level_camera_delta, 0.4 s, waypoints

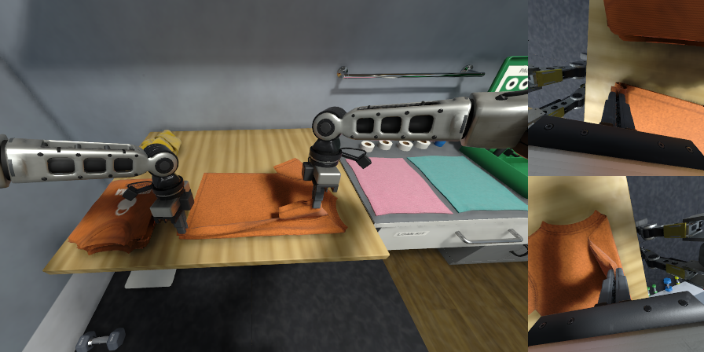R 138 390 310, 0 98 -22, -1 -22 -98, 2. L -226 456 275, 0 98 -20, 1 20 98, 4. Base. Head -2 43. Camera 1355, 0 69 73, 100 0 0

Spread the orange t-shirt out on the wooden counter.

R500537538499500500498 L500510513484500501496 B499500500 E499499
